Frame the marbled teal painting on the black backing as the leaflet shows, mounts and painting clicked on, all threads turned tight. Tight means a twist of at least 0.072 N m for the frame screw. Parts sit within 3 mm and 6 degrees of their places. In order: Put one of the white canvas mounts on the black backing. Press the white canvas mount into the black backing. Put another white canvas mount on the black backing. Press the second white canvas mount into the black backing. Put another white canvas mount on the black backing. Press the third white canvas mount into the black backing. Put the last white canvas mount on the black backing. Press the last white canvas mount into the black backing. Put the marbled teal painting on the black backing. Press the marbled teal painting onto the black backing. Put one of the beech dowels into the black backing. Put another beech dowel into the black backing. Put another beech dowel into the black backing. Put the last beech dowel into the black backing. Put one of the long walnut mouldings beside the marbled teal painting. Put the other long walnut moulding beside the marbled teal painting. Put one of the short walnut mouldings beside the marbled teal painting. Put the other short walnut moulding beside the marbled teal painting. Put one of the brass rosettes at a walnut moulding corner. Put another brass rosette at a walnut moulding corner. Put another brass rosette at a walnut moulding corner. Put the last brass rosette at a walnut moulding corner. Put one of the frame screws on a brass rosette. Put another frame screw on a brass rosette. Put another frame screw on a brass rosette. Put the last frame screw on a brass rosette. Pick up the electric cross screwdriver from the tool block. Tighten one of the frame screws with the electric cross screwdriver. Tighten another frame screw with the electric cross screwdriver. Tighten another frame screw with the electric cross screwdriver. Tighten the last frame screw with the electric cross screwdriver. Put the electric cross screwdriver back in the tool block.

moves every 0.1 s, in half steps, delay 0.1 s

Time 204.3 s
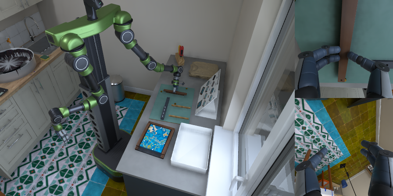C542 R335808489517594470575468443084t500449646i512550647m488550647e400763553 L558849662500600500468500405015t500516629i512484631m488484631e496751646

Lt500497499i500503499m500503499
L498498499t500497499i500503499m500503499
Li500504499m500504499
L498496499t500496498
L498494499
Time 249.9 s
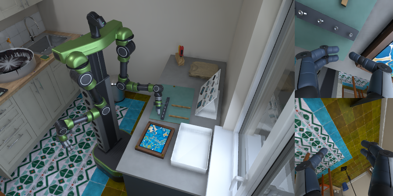C542 R334838488518594471575468443084t500449646i512550647m488550647e400793553 L515839585498600500506500400022t500520629i512481631m488481631e434794630

L562504640500482496500
L561504639502482496500
L560504641502482496500
L557504642501482498500
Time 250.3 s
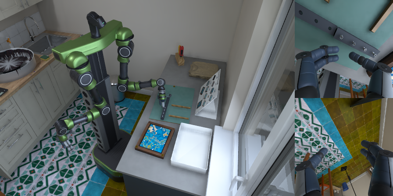C542 R334838488518594471575468443084t500449646i512550647m488550647e400793553 L524840607500600499516499401022t500520629i512481631m488481631e436794625

L559504643501482498500
L556504644503484499500
L559504643503484499500
L557502642503484499500
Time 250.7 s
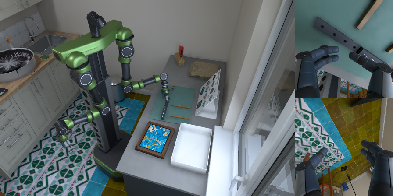C542 R334838488518594471575468443084t500449646i512550647m488550647e400793553 L533841628501600499525499403022t500520629i512481631m488481631e446795623

L557502642503486499500
L556502644503486499500
L556502644503486499500
L554502643502484501500
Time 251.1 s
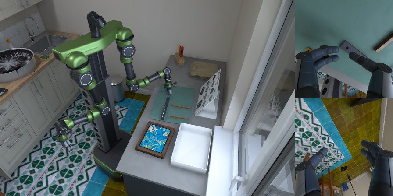C542 R334838488518594471575468443084t500449646i512550647m488550647e400793553 L542841650501600499533499405022t500520629i512481631m488481631e459795629

L555502641502484501500
L555504641502484501500
L554504638502484501500
L552506635502484501500
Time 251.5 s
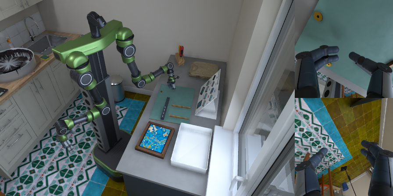C542 R335838489518594470575468443084t500449646i512550647m488550647e400793553 L551842672500600499541499409022t500520629i512481631m488481631e473792640

L546508619502482501500
L536510597502482501500
L523508564
hold
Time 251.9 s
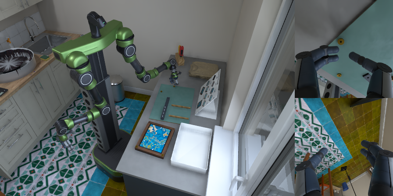C542 R335837489517594470575468443084t500449646i512550647m488550647e400793553 L558844689499600499549500413022t500520629i512481631m488481631e483786650

L503500512501498498500
hold
hold
hold
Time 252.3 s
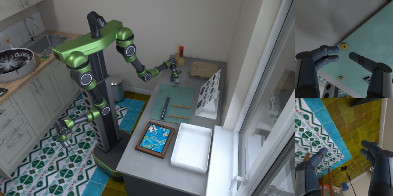C542 R335837489517594470575468443084t500449646i512550647m488550647e400793553 L559845690500600500549500413022t500520629i512481631m488481631e483786651

hold
hold
L497498496
hold
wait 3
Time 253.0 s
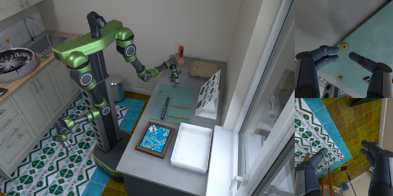C542 R335837489517594470575468443084t500449646i512550647m488550647e400793553 L559844690500600500549500413022t500520629i512481631m488481631e483786651

L498512499
L498526499
L499540497
L499544497
L499540497
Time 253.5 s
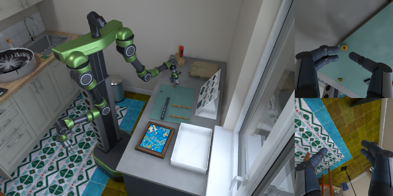C542 R335838489517594470575468443084t500449646i512550647m488550647e400793553 L559849690500600500549500413022t500520629i512481631m488481631e483786651

L498532499503498499500
hold
hold
L498502499500500500500
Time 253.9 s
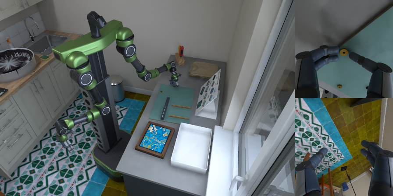C542 R335837489517594470575468443084t500449646i512550647m488550647e400793553 L559854690500600500550500413022t500520629i512481631m488481631e483786651

hold
hold
hold
Lt500496500i500504500m500505500
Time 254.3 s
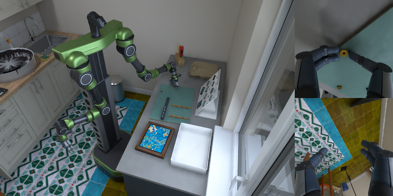C542 R335837489517594470575468443084t500449646i512550647m488550647e400793553 L559854690500600500550500413022t500520629i512481631m488481631e484785651

Lt500495500i500505500
Li500505500m500505500
Lt500495500i500505500m500505500
Lt500495500i500505500m500505500
Lt500495500i500505500m500505500
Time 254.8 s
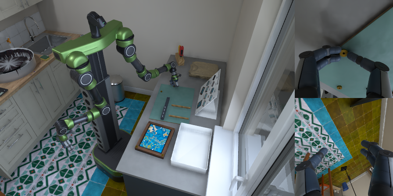C542 R335837489517594470575468443084t500449646i512550647m488550647e400793553 L559854690500600500550500413010t500514629i512487631m488487631e484785651

Lt500499500i500501499m500501499
Lt500499499i500502498m500502498
L498500499t500498498i500502498m500503497
L498490499
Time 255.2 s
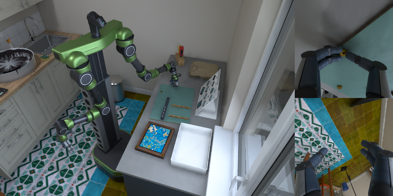C542 R334838489518594470575468443084t500449646i512550647m488550647e400793553 L559854690500600500550500413007t500512629i512488631m488488631e484785651

L498478499t500497499i500503499
L498466499m500504499
L496460498
L498468499
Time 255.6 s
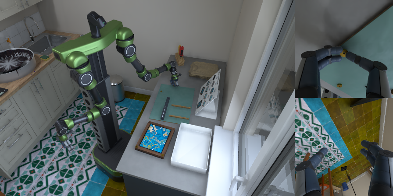C542 R335837489517594470575468443084t500449646i512550647m488550647e400793553 L559851690500600500550500413007t500513629i512489630m488489631e483786651

hold
hold
L498496499
hold
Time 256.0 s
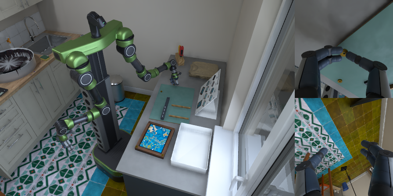C542 R335837489517594470575468443084t500449646i512550647m488550647e400793553 L559848690500600500550500413006t500513630i512489630m488489631e483786651

hold
L494490471500502500500
L492484441
L489482402500504500500
L486484379500504500500
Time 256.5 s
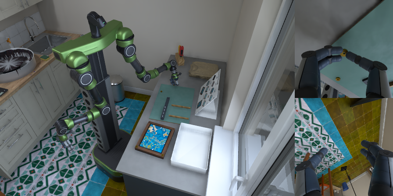C542 R335837489517594470575468443084t500449646i512550647m488550647e400793553 L558846683500600500549500413006t500513630i512489630m488489631e480788647

L483488362500504500500
L483490357
L482492355498504499500
L482492355
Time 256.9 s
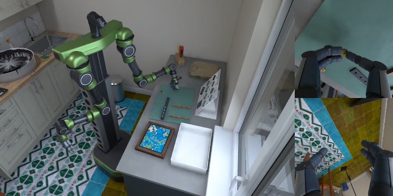C542 R335838488517594470575468443084t500449646i512550647m488550647e400793553 L556845661500600501548501412006t500513630i512489630m488489631e472792636

L482492355498504499500
L482492355
L482492355498504499500
L482494355t500496497i500501499m500503498
